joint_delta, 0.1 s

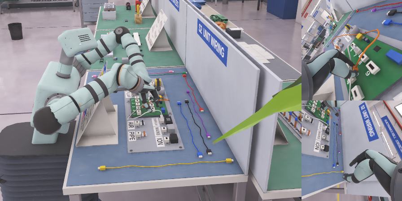R joints 106 117 -60 117 134 -70 -1, 485 -346 1073, 32 -13 -94, 68 72 14, 17, tips 13 19 104, 12 60 105, 6 36 62. L joints 138 44 -122 110 -105 104 -46, 485 161 849, 0 -1 -100, -1 -100 1, 5, tips 12 -26 106, 13 -50 107, 6 -37 55. Torso joints 120. Base. Camera 373 -1558 1660, 8 91 -42, 100 -9 -2

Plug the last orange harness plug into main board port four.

R500500500500500500500499t500500500i500500500m499500500 L499502499503498498503495t501491498i501510497m500500500
